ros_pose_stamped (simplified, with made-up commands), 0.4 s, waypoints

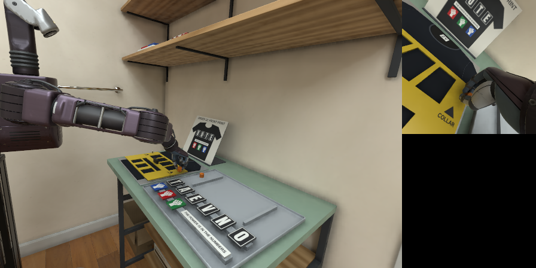R 567 -42 837, 0 0 -100, 100 8 0, 5, tips 19 32 103, 19 47 104, 5 52 106, -8 35 49, -18 35 44. Camera 180 -807 1186, 53 82 -21, 84 -53 6
pose: {position: {x: 0.5674, y: -0.0425, z: 0.8367}, orientation: {x: -0.680, y: -0.733, z: 0.000, w: 0.000}}
gripper: {position: 0.0053}
thumb: {thumb_x: 0.0188, thumb_y: 0.0316, thumb_z: 0.1027}
index: {index_x: 0.0192, index_y: 0.0465, index_z: 0.1038}
middle: {middle_x: 0.0050, middle_y: 0.0524, middle_z: 0.1056}
ring: {ring_x: -0.0085, ring_y: 0.0354, ring_z: 0.0489}
little: {little_x: -0.0180, little_y: 0.0346, little_z: 0.0443}

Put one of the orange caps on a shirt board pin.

pose: {position: {x: 0.5670, y: -0.0471, z: 0.8501}, orientation: {x: -0.677, y: -0.736, z: -0.002, w: 0.000}}
gripper: {position: 0.0000}
thumb: {thumb_x: 0.0140, thumb_y: 0.0368, thumb_z: 0.1010}
index: {index_x: 0.0192, index_y: 0.0442, index_z: 0.1037}
middle: {middle_x: 0.0051, middle_y: 0.0454, middle_z: 0.1026}
ring: {ring_x: -0.0085, ring_y: 0.0357, ring_z: 0.0477}
little: {little_x: -0.0180, little_y: 0.0346, little_z: 0.0432}
